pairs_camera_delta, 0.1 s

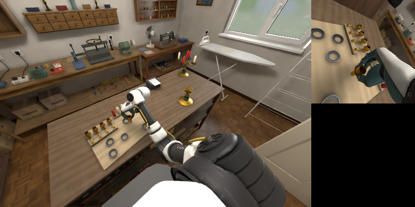R -181 91 714, 0 69 72, -100 1 -1, 19, tips 15 30 124, 23 64 126, 5 63 125, -10 43 56, -22 42 51. Base. Head -37 46. Camera 696, 0 -69 -72

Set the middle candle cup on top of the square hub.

position x=+5 y=-18 z=+0 rotation rx=+0.0 ry=-1.3 rz=-1.3 grip=-15 thumb thumb_x=+2 thumb_y=+22 thumb_z=-8 index index_x=-2 index_y=-13 index_z=-4 middle middle_x=+0 middle_y=-10 middle_z=-4 ring ring_x=+0 ring_y=+0 ring_z=-1 little little_x=+1 little_y=-1 little_z=+1 | base forward=+0 left=+0 turn_left=+0.0 | head pan=+0.1 tilt=+0.0
